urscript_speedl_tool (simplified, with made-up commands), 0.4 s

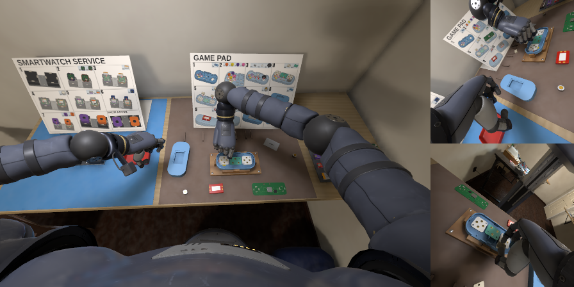R 50 599 338, 0 100 0, 0 0 -100, 3, tips 18 33 107, 18 57 109, 6 45 63, -10 42 56, -22 42 51. L -212 549 287, 0 100 0, -61 0 -79, 22, tips 16 -21 106, 17 -73 108, 6 -44 74, -10 -41 66, -22 -39 59. Base. Head 4 58. Camera 651, 0 85 53, 100 0 0

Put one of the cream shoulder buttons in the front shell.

right: speedl(in_tool([-0.021, -0.002, 0.022, 0.00, 0.00, -0.01]), a=5)
right: rq_move(255)
right: set_thumb([0.000, 0.000, 0.000])
right: set_index([0.000, 0.000, 0.000])
right: set_middle([0.000, 0.000, 0.000])
right: set_ring([0.000, 0.000, 0.000])
right: set_little([0.000, 0.000, 0.000])
left: speedl(in_tool([0.000, 0.000, 0.000, 0.00, 0.00, 0.00]), a=5)
left: rq_move(195)
left: set_thumb([0.000, 0.000, 0.000])
left: set_index([0.000, 0.000, 0.000])
left: set_middle([0.000, 0.000, 0.000])
left: set_ring([0.000, 0.000, 0.000])
left: set_little([0.000, 0.000, 0.000])
set_base([0.000, 0.000, 0.000])
set_head([0.00, 0.00])
